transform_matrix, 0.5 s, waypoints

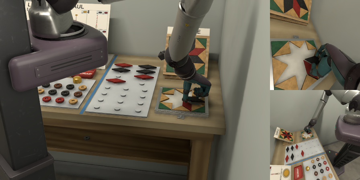R 529 -73 16, 0 0 -100, 100 -10 0, 17, tips 17 24 107, 17 68 108, 6 44 68, -10 41 60, -22 40 54. Base. Camera -315 -735 608, 57 68 -46, 76 -65 0
matrix: 0.098 0.995 -0.004 0.529 0.995 -0.098 0.001 -0.073 0.001 -0.005 -1.000 0.016; gripper: 0.017; thumb: 0.017 0.024 0.107; index: 0.017 0.068 0.108; middle: 0.006 0.044 0.068; ring: -0.010 0.041 0.060; little: -0.022 0.040 0.054
base: 0.000 0.000 0.000

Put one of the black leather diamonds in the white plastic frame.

matrix: 0.097 0.995 0.004 0.529 0.995 -0.097 0.006 -0.073 0.006 0.003 -1.000 0.007; gripper: 0.014; thumb: 0.017 0.025 0.107; index: 0.017 0.067 0.108; little: -0.021 0.040 0.055
